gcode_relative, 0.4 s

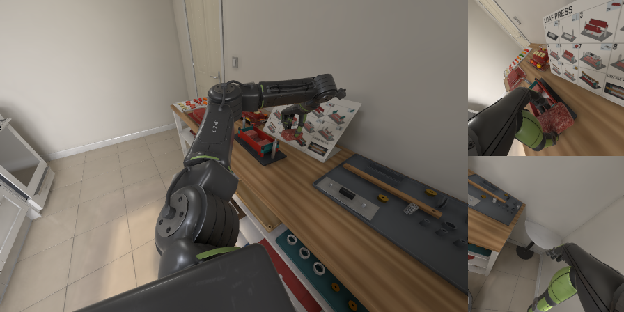R 281 -285 365, 0 0 -100, 100 0 0, 96, tips 15 -12 123, 21 106 124, 4 106 125, -13 107 122, -28 104 102. L 479 566 180, 0 1 -100, -4 -100 -1, 44, tips 15 -15 125, 24 -74 126, 7 -74 125, -10 -42 58, -22 -41 52. Base. Head 71 37. Camera 50 83 497, 26 75 -61, 94 -33 0

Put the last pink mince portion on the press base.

T1 G91 G1 X-0.3 Y0.4 Z0.1
T2 G91 G1 X-32.3 Y85.8 Z0.6 A0.2 B-0.1 C5.7 S29.2
